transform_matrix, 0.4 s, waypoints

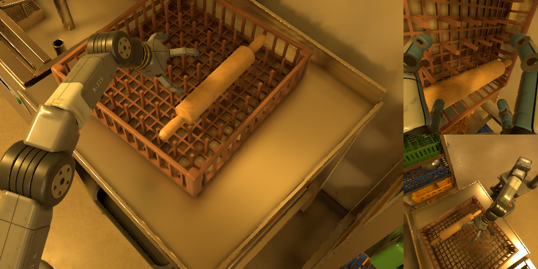R 624 248 165, 66 4 -75, 63 -58 52, 119, tips 0 -66 123, 66 0 124, 0 66 124, -66 0 124. Camera 229 -253 918, 36 35 -87, 72 -70 1
matrix: 0.412 0.629 0.659 0.624 0.816 -0.576 0.039 0.248 0.405 0.522 -0.751 0.165; gripper: 0.119; thumb: 0.000 -0.066 0.123; index: 0.066 0.000 0.124; middle: 0.000 0.066 0.124; ring: -0.066 0.000 0.124

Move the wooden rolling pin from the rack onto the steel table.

matrix: 0.476 0.630 0.613 0.638 0.769 -0.637 0.056 0.186 0.426 0.445 -0.788 0.170; gripper: 0.093; thumb: 0.000 -0.053 0.126; index: 0.046 0.000 0.126; middle: 0.000 0.046 0.126; ring: -0.045 0.000 0.126
